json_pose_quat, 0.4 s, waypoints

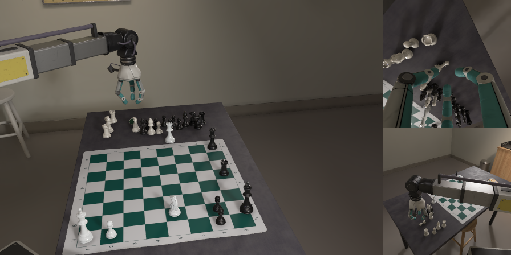R 716 -100 94, 0 0 -100, 93 -36 0, 38, tips 0 -27 146, 23 13 146, -23 13 146. Camera -313 -1170 690, 72 54 -45, 59 -81 -2
{"arm": {"position": [0.716, -0.100, 0.094], "rotation": [0.001, 0.825, 0.565, 0.001], "gripper": 0.038, "thumb": [0.000, -0.027, 0.146], "index": [0.023, 0.013, 0.146], "middle": [-0.023, 0.013, 0.146]}}

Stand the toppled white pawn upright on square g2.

{"arm": {"position": [0.716, -0.100, 0.042], "index": [0.023, 0.014, 0.147], "middle": [-0.023, 0.014, 0.147]}}
